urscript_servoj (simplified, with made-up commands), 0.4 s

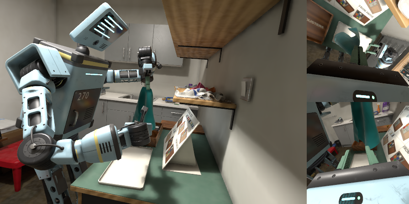R joints 47 33 -30 94 -57 82 -74, 420 -103 1025, -29 95 -14, 96 29 1, 45. L joints 110 31 -65 113 -86 98 104, 418 69 1193, 21 -25 -95, 32 -90 30, 2. Torso joints 485. Base. Camera 613 -847 1259, -17 97 -15, 98 18 9
right: servoj([0.8134, 0.5818, -0.5199, 1.6330, -1.0006, 1.4276, -1.2933])
right: rq_move(150)
left: servoj([1.9190, 0.5335, -1.1393, 1.9735, -1.4978, 1.7034, 1.8192])
left: rq_move(250)
set_torso([0.485])
set_base([0.000, 0.000, 0.0000])

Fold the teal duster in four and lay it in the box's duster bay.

right: servoj([0.8900, 0.5193, -0.5704, 1.5616, -1.0130, 1.4821, -1.2973])
right: rq_move(157)
left: servoj([1.9132, 0.5306, -1.1352, 1.9553, -1.5007, 1.7090, 1.6139])
left: rq_move(253)
set_base([0.000, 0.000, -0.0002])
